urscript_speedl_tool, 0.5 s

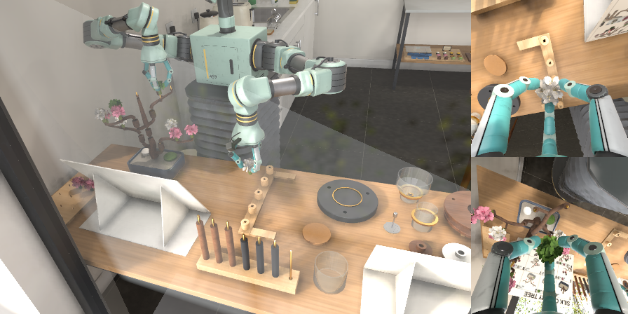R -325 481 1201, -3 100 -3, 87 1 -50, 33, tips 0 -25 146, 20 12 146, -22 13 147. L -6 619 853, -1 100 0, -100 -1 6, 34, tips 0 25 146, 23 -12 146, -21 -12 146. Base. Camera 1577, -5 57 82, 100 8 0

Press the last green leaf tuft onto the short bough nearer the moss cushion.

speedl(in_tool([0.000, 0.000, 0.017, 0.00, 0.00, 0.00]), a=5) # right
rq_move(222) # right
set_thumb([0.000, 0.000, 0.000]) # right
set_index([0.002, 0.002, 0.000]) # right
set_middle([0.001, 0.000, -0.002]) # right
speedl(in_tool([0.000, 0.000, 0.000, 0.00, 0.00, 0.00]), a=5) # left
rq_move(221) # left
set_thumb([0.000, 0.000, 0.000]) # left
set_index([0.000, 0.000, 0.000]) # left
set_middle([0.000, 0.000, 0.000]) # left
set_base([0.000, 0.000, 0.000])
